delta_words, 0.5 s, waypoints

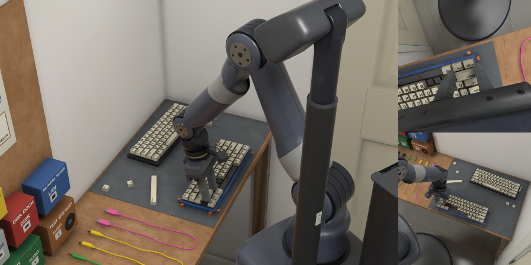R 11 1197 1351, 22 97 -9, -40 0 -92, 38. Base. Camera 1252, -1 59 80, 100 2 0

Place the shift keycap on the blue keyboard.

R left 2 down 8 away 1 ccw 1 close 4 B500500500
